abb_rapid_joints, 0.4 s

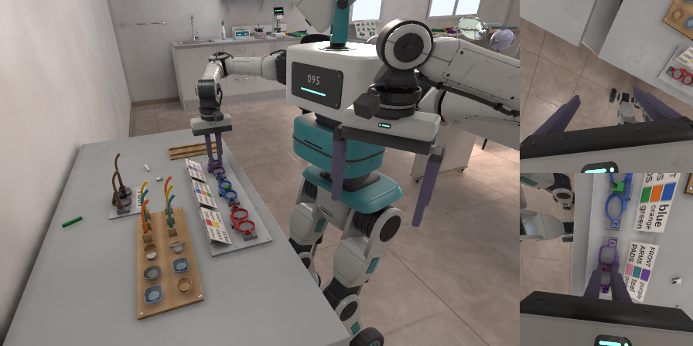R joints 85 70 -91 130 -95 86 -17, 340 -276 39, 0 1 -100, 97 -23 0, 19. L joints 139 81 -112 122 -70 109 -116, 319 370 219, 0 0 -100, 38 -93 0, 128. Torso joints 367. Base. Camera 719 649 534, -45 -75 -48, -85 53 -3
T_ROB_R: MoveAbsJ [84.5,70.4,-91.3,129.7,-95.3,85.9,-17.0], vmax, fine, tool0;
T_ROB_R: g_MoveTo 18.9;
T_ROB_L: MoveAbsJ [138.8,81.5,-111.8,121.7,-69.8,108.8,-115.6], vmax, fine, tool0;
T_ROB_L: g_MoveTo 128.0;
Set_torso [366.8];
Set_base [0.0,0.0,0.0];

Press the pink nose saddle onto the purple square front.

T_ROB_R: MoveAbsJ [83.0,70.0,-92.2,128.8,-96.8,84.4,-17.4], vmax, fine, tool0;
T_ROB_R: g_MoveTo 0.0;
T_ROB_L: MoveAbsJ [138.7,80.9,-111.9,121.3,-69.7,108.6,-115.6], vmax, fine, tool0;
